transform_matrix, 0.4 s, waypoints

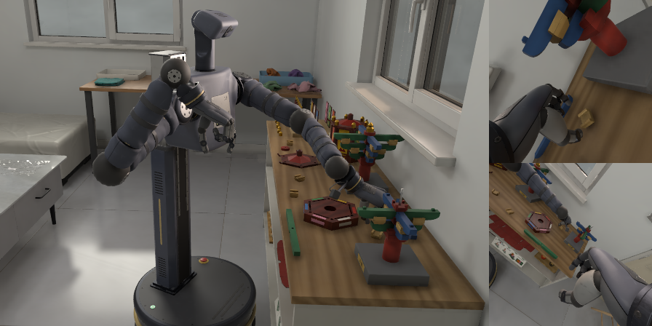R 340 -401 332, 1 -1 -100, 83 56 0, 29, tips 15 16 125, 15 77 126, 7 43 74, -10 40 66, -22 39 59. L 723 -48 56, 20 29 -94, -98 5 -20, 35, tips 15 -12 124, 15 -81 125, 6 -43 74, -10 -40 66, -22 -39 60. Base. Camera 884 -1332 694, -42 84 -35, 89 46 3
right matrix: -0.562 0.827 0.006 0.340 0.827 0.562 -0.006 -0.401 -0.008 0.001 -1.000 0.332; gripper: 0.029; thumb: 0.015 0.016 0.125; index: 0.015 0.077 0.126; middle: 0.007 0.043 0.074; ring: -0.010 0.040 0.066; little: -0.022 0.039 0.059
left matrix: 0.009 -0.979 0.204 0.723 -0.956 0.051 0.287 -0.048 -0.292 -0.198 -0.936 0.056; gripper: 0.035; thumb: 0.015 -0.012 0.124; index: 0.015 -0.081 0.125; middle: 0.006 -0.043 0.074; ring: -0.010 -0.040 0.066; little: -0.022 -0.039 0.060
base: 0.000 0.000 0.000

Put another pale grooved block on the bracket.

right little: -0.021 0.040 0.059
left matrix: 0.000 -0.978 0.207 0.726 -0.956 0.060 0.286 -0.047 -0.292 -0.198 -0.936 0.034; gripper: 0.027; thumb: 0.015 -0.018 0.124; index: 0.015 -0.075 0.125; ring: -0.010 -0.041 0.066; little: -0.021 -0.039 0.060
